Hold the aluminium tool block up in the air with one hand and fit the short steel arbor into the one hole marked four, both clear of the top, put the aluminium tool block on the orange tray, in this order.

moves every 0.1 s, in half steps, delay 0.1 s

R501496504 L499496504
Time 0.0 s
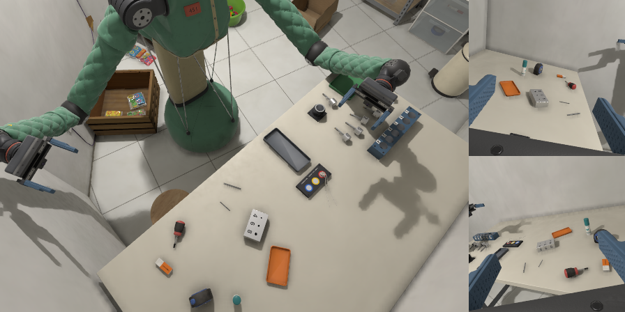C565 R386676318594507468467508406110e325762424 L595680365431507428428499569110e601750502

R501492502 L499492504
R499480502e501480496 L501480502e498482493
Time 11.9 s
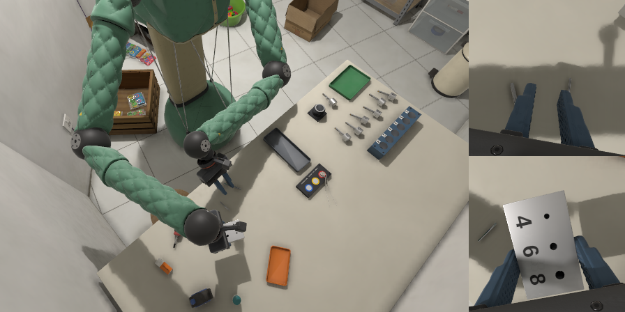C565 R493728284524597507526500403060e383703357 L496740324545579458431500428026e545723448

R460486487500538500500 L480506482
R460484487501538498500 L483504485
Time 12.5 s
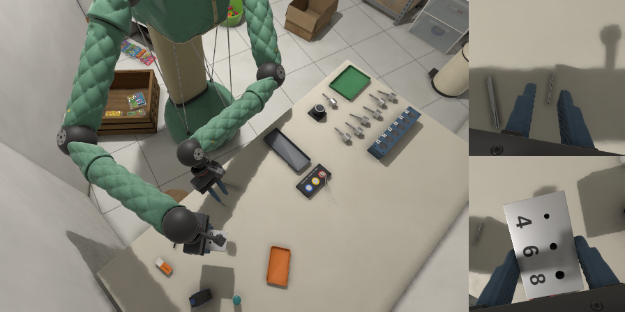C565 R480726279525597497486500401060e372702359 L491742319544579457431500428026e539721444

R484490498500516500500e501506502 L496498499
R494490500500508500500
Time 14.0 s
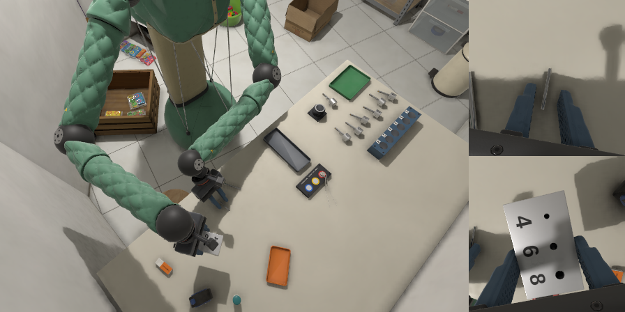C565 R477725278524597493475500403060e369702360 L491752315545579459433500426026e535723444

hold
L499498502
L499500502
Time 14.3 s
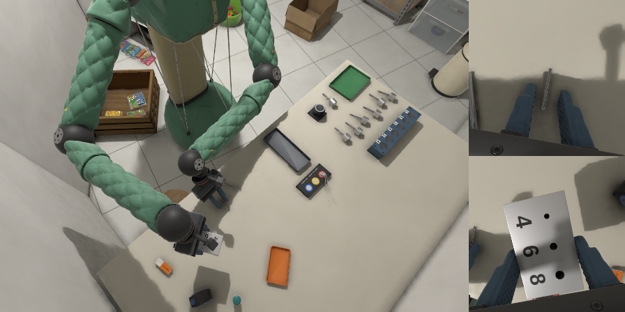C565 R477725278524597494475500403060e369702360 L491753315545579459433500426026e535723444

L499502504
L501502504
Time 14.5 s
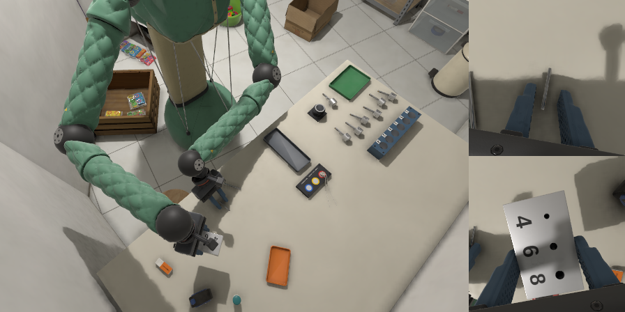C565 R477725278524597494475500403060e369702360 L491753315545579459433500426026e535723444

L501502502
L501502502
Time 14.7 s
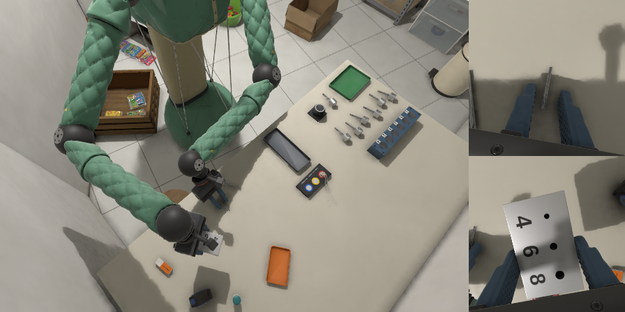C565 R477725278524597494475500403060e369702360 L491754315545579459433500426026e535723444

L499502502
L499504504
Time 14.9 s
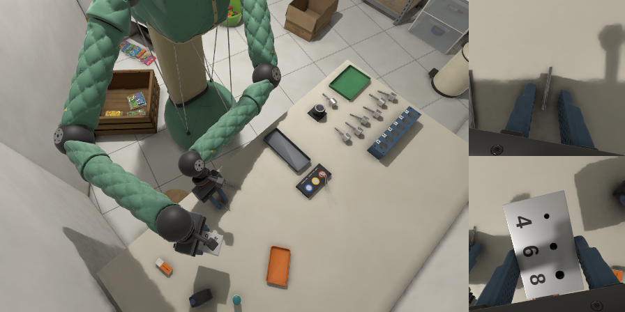C565 R477725278524597493475500403060e369702360 L491754315545579458433500426026e535723444

L501496504
hold
hold
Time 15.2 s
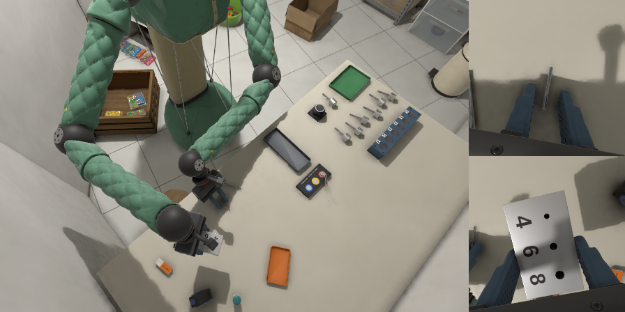C565 R477725278524597493475500403060e369702360 L491754316546579458433500426026e535723445

hold
hold
L499496502
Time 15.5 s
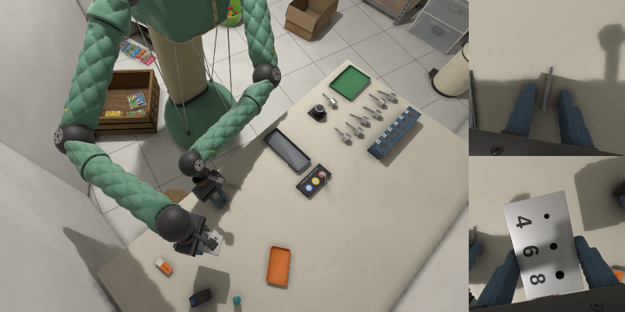C565 R477725278524597494475500403060e369703360 L491754316545579459433500426026e535723444

L499496502500500500474
hold
hold
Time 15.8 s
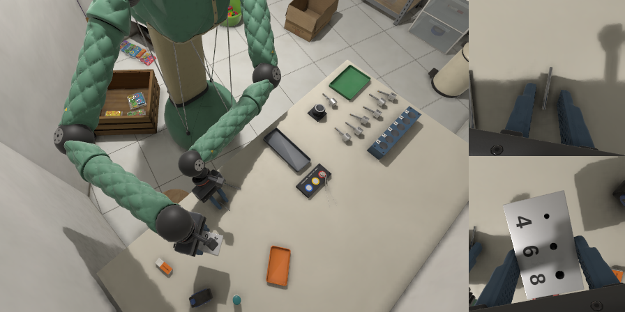C565 R477725278524597493475500403060e369702360 L491754315545579459433500426022e535723444

hold
hold
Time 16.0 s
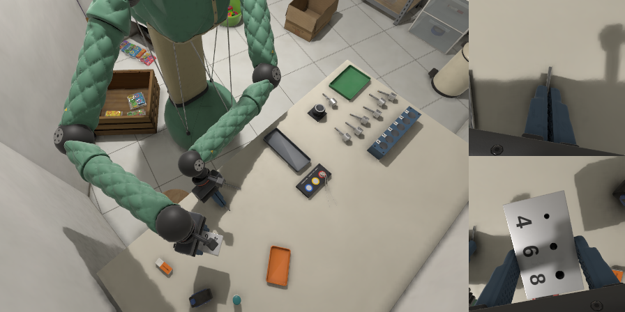C565 R477725278524597494475500403060e369702360 L491754315545579459433500426002e535723444

hold
L499484504
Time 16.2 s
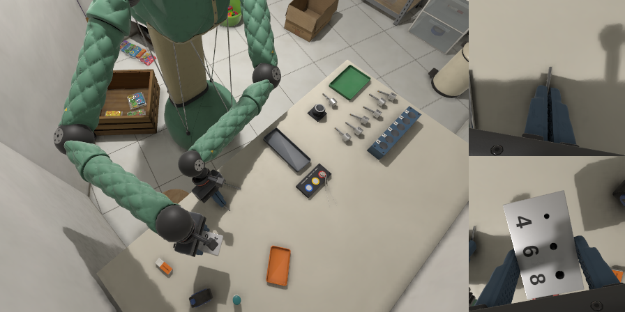C565 R477725278524597494475500403060e369702360 L491754315545579459433500426002e535723444

L499466504
L499442502
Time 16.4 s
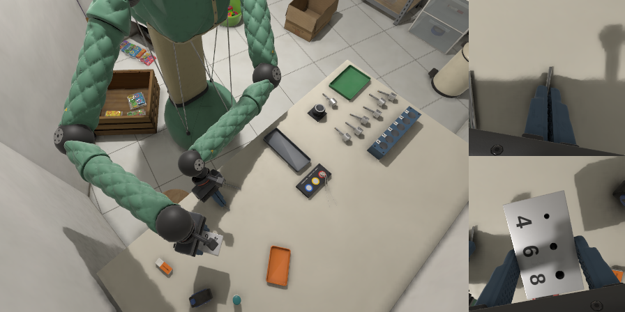C565 R477725278524597494475500403060e369702360 L491752316545579459433500426002e535723444

L499430502
L501436502
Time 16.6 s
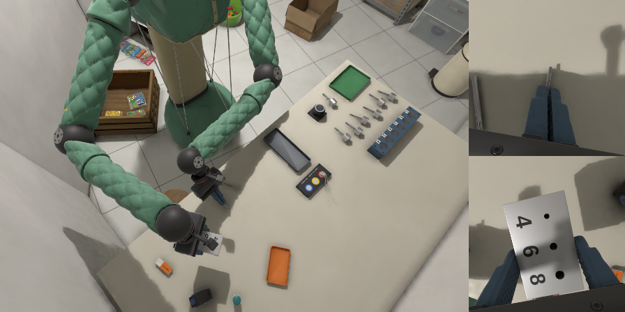C565 R477725278524597494475500403060e369702360 L491746315545579459432500426002e535722443

L501456502
L499478502
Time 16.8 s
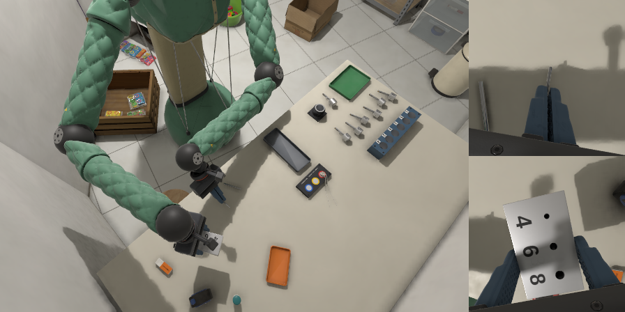C565 R477725278524597493475500403060e369702360 L491741315545579459433500426002e536719442

L499490502
hold
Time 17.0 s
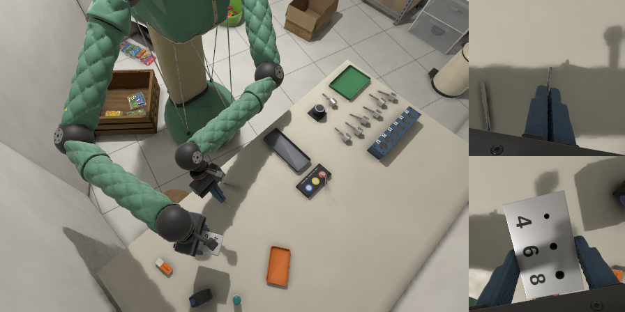C565 R477725278524597494475500403060e369702360 L491739315545579459433500426002e536718441

hold
R502492509 L506490508499496504500
R505492514 L515484512500494508500
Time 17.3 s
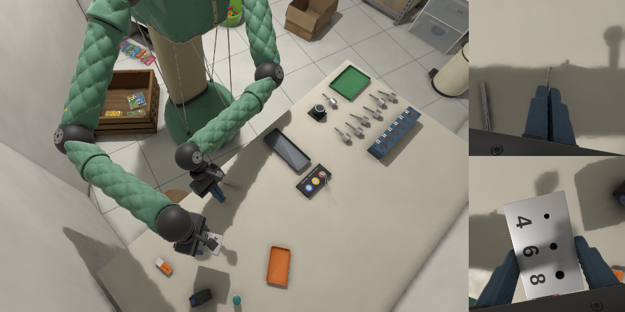C565 R477725278524597494475500403060e369702360 L491739315545579459433500426002e536718441

R511492521 L528476520501488519500
R518494527 L537468526502484525500
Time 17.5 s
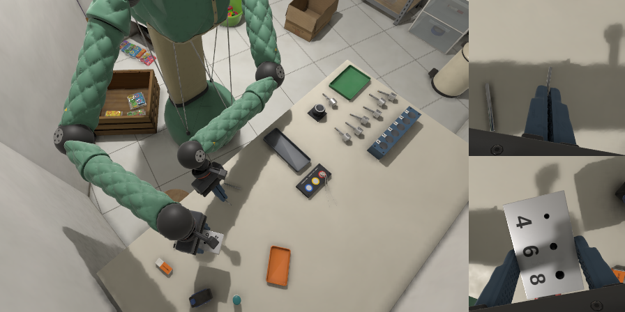C565 R478725280524597493475500403060e369703360 L493738317543581460435498424002e537719442

R523494537 L542462530500480531500
R528492544 L544462530500480531500
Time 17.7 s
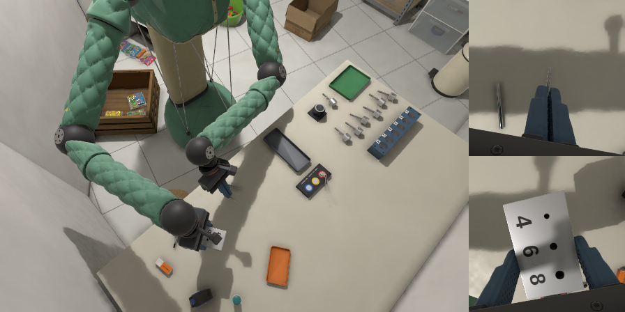C565 R480726283524597493475500403060e369703361 L497734319537585463440492420002e539720444

R530492551 L546460531502480532500
R533492554 L546458531502480533500e520502509
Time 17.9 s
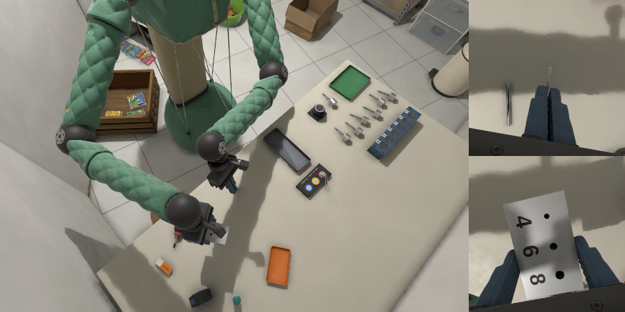C565 R483725287524597493475500403060e369704361 L502730322529589466448485416002e542722446

R535494555 L546460531502480533500e533494509
R535494555 L546460529502480532500e543486509
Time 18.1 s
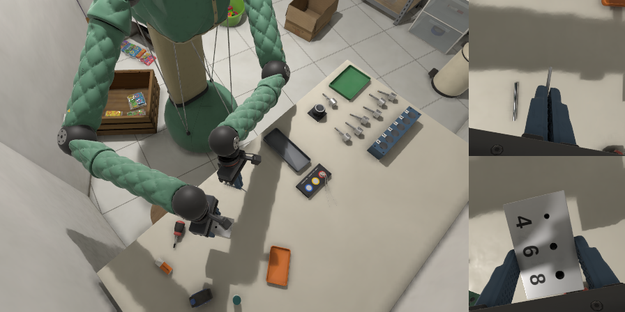C565 R487725293524597493475500403060e370705361 L507726325521593469456480412002e544723448

R535494555 L544458530502478533500e545484510
R533492554 L544458528502478533500e547482510
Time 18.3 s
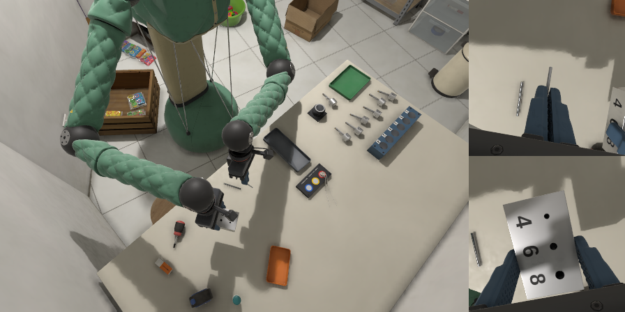C565 R491726298524597493475500403060e371707361 L512722327512595471466476409002e549723449

R533492554 L540460527500480531500e541486511
R533492556 L538462522500480531500e526494511
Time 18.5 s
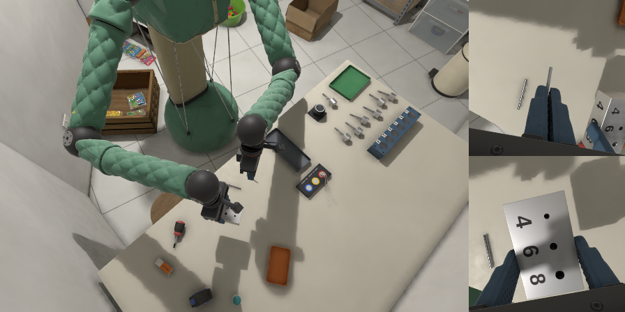C565 R494725303524597493475500403060e373708362 L517718330503596472476473407002e555722451

R533492554 L532470519502480533500e528494511
R533494554 L529472516502480533500e524496510
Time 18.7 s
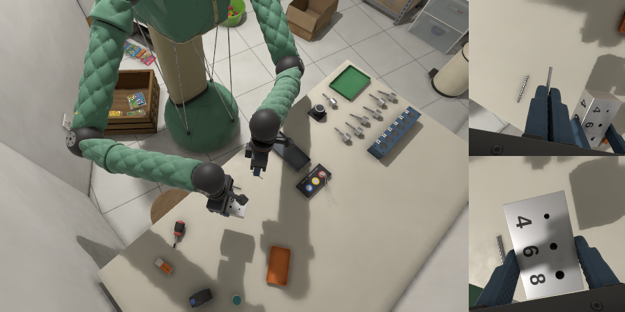C565 R498725309524597493475500403060e374709362 L520715332494596472486472405002e559721453

R535496555 L527476513502480533500e508506510
R535494555 L522480512502480533500
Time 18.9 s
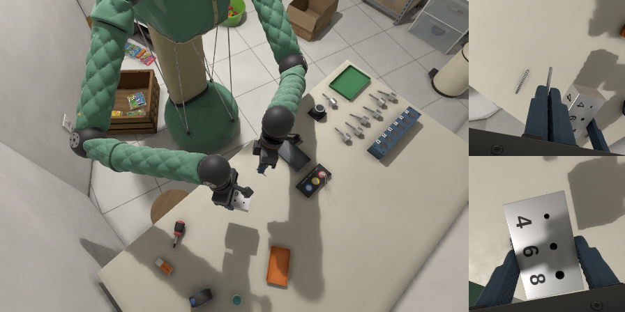C565 R502725314524597493475500403060e376711362 L524712333484595472497471404002e562721454

R531494554 L518482509500480533500
R529492549e532522504 L517484506500480533500
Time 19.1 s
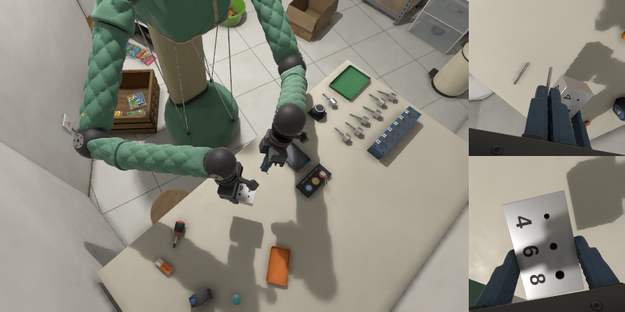C565 R506725319524597493475500403060e379712362 L526711334475592472507473404002e561723456

R525492540 L516488502502480532500
R519494532 L513488499502480532500
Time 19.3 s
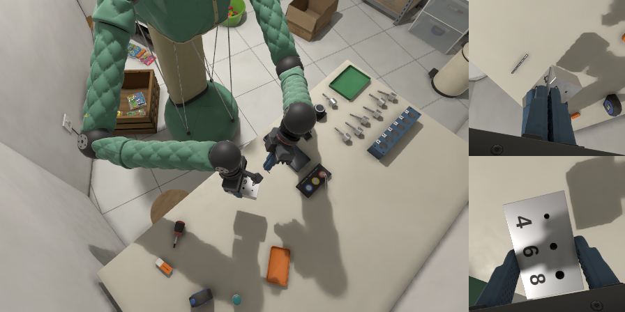C565 R509725324524597493475500403060e381714363 L528709334466589470517475405002e560726457

R513494522 L511490499500480533500
R508494517 L508490500500480533500
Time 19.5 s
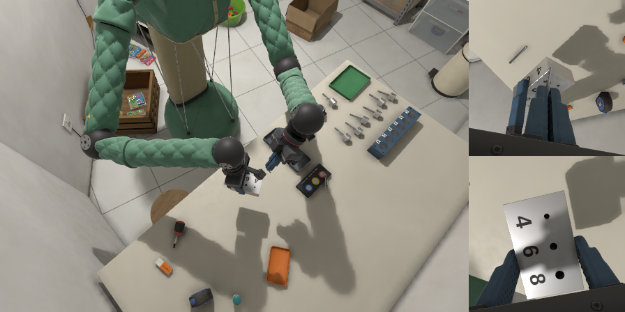C565 R510725327524597493475500403060e383715363 L529709334458585468528478406002e558729458

L505490497500480531500
L502490492500480531500
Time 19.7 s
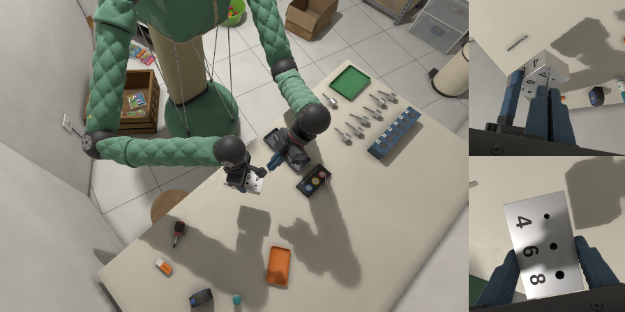C565 R511725328524597493475500403060e384715363 L530708333450579465537483409002e555732459

L497494489502480532500e481512501
L488498484500480531500e493508502
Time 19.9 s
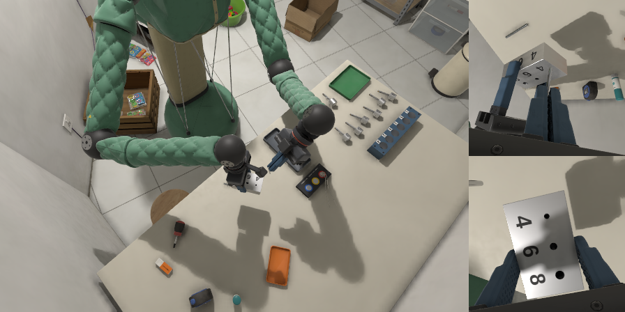C565 R511725328524597493475500403060e384715363 L530707332444573462545488412002e552734459

L475500477499484527500e484506498
R501494504 L462504471499488520500
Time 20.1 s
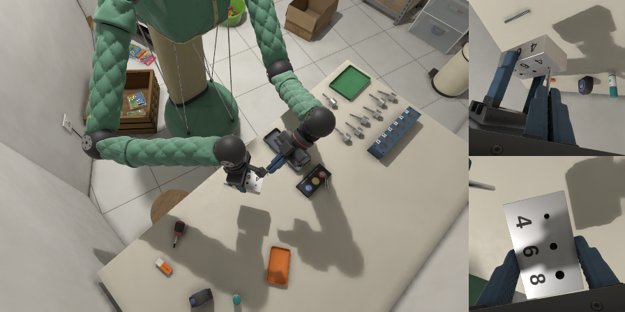C565 R511725328524597494475500403060e384715363 L528708330439567458552494415002e551735460

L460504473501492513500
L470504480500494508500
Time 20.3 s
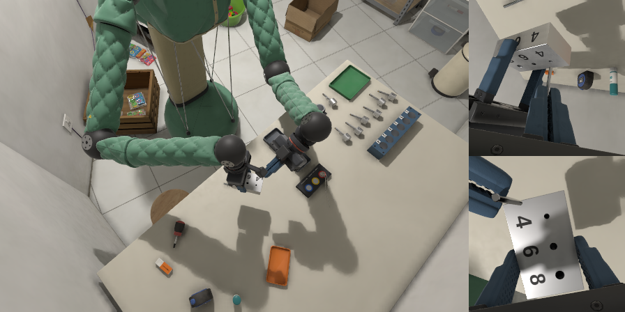C565 R511725328524597493475500403060e384715363 L524708327436563456555498417002e548736460

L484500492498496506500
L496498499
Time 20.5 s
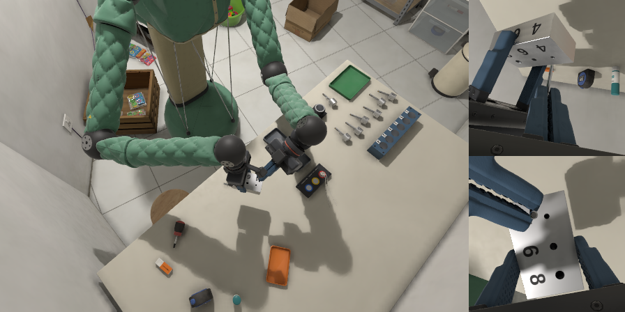C565 R511725328524597494475500403060e384715363 L521709324436562455557500418002e545737459

hold
hold
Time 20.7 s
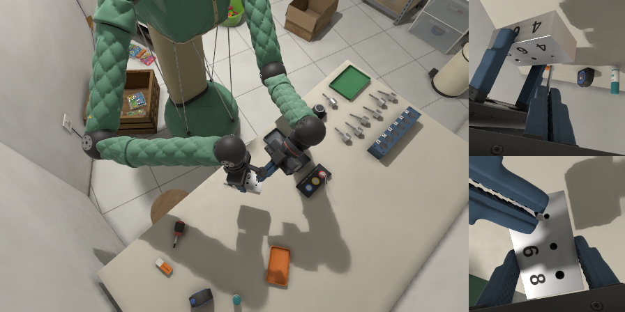C565 R511725328524597494475500403060e384715363 L521709324435561454558500418002e544737459

L499500504499500504500
L499502504496500507500
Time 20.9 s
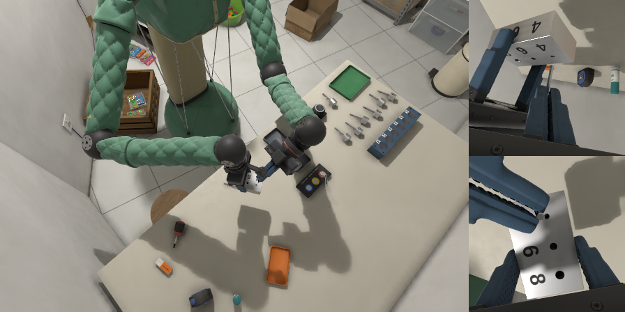C565 R511725328524597493475500403060e384715363 L521709324435561454557500418002e544737459

L499508504491500512500
L498510501488500515500
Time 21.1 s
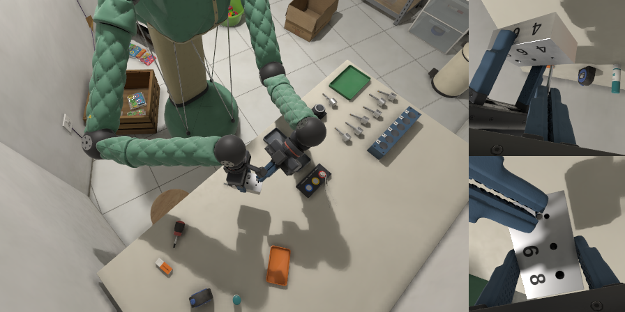C565 R511725328524597494475500403060e384715363 L521710324433558453557500418002e543738460

L498508501490500516500
L499504502493500513500
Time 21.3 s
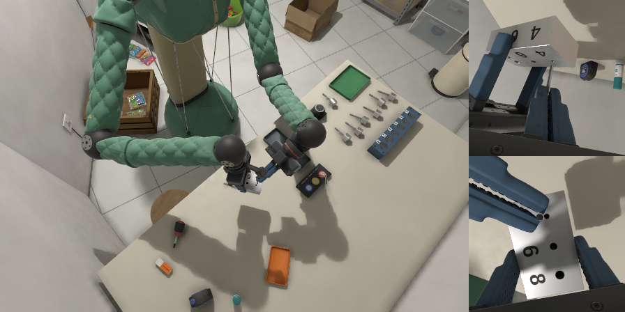C565 R511725328524597494475500403060e384715363 L520712324430552451557500418002e541741461

hold
hold
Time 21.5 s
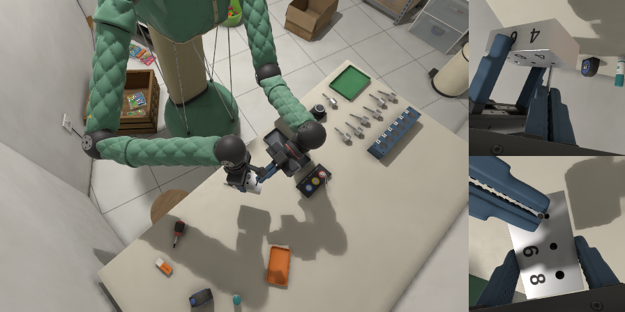C565 R511725328524597494475500403060e384715363 L520712324428548450557501418002e539743462

hold
hold
L499496502498500501500
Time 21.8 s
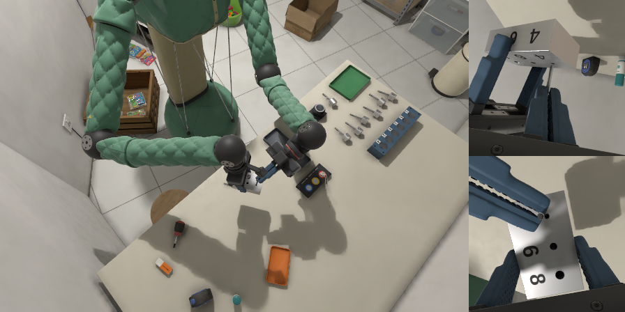C565 R511725328524597494475500403060e384715363 L520712324428548450557501418002e539743463

hold
L498498501497500503500
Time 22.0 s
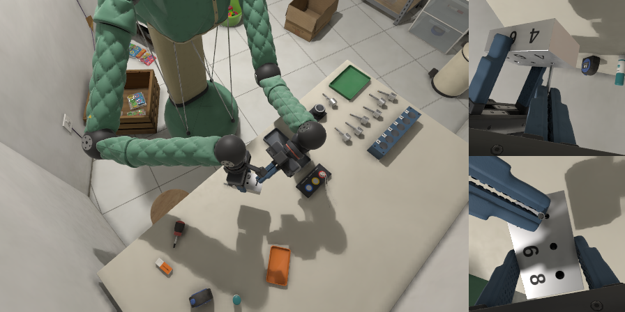C565 R511725328524597494475500403060e384715363 L520712324428547450557500418002e539743463

L497498503495500503500
hold
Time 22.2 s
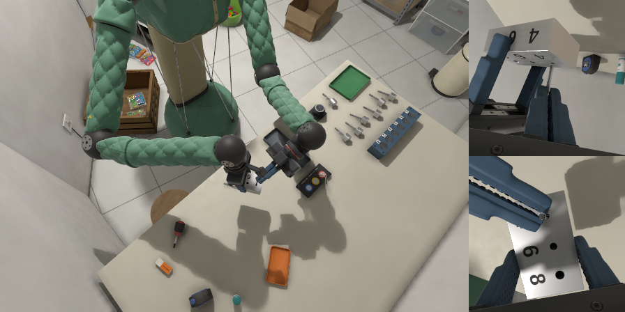C565 R511725328524597494475500403060e384715363 L520713324427546449557500418002e538743463

hold
hold
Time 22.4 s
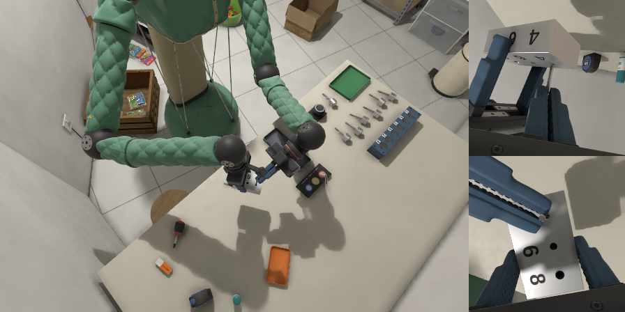C565 R511725328524597494475500403060e384715363 L520713324427545449557500418002e538744463

L501496502
hold
L501498502
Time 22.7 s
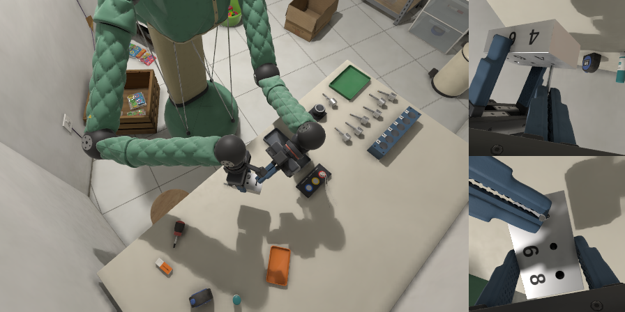C565 R511725328524597493475500403060e384715363 L520713324427545449557500418002e538744463

L501500504
L501504504
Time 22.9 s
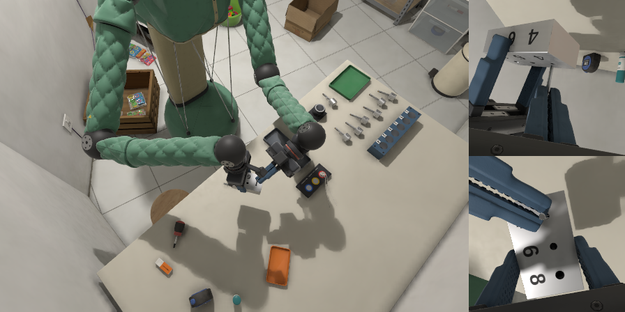C565 R511725328524597494475500403060e384715363 L520713324427545449557500418002e538744463

L499506504
L499508502
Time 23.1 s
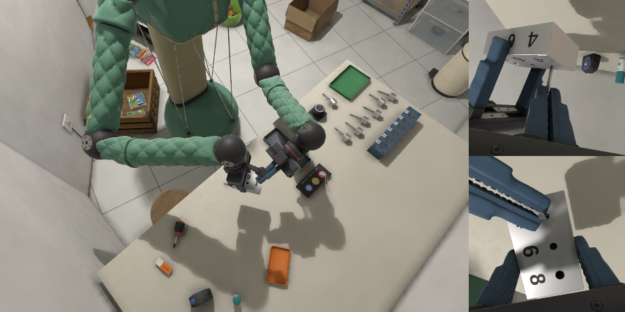C565 R511725328524597494475500403060e384715363 L520713324427545449557500418002e538744464

L499506502
L501506502
